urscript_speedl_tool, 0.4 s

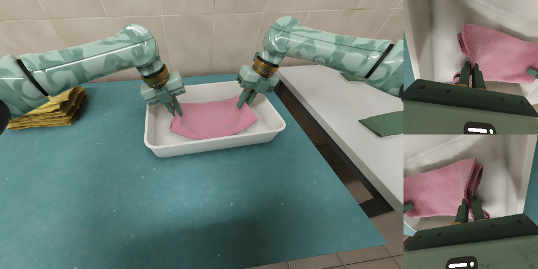R 140 339 430, -28 96 -5, 94 29 17, 11. L -80 337 390, 28 96 6, 94 -29 18, 7. Base. Head -9 49. Camera 399, 0 75 66, 100 0 0

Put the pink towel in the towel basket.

speedl(in_tool([0.001, 0.015, 0.023, -0.10, 0.01, -0.02]), a=5) # right
rq_move(241) # right
speedl(in_tool([0.001, -0.015, 0.023, 0.09, 0.00, 0.01]), a=5) # left
rq_move(245) # left
set_base([0.000, 0.000, 0.000])
set_head([0.00, 0.00])
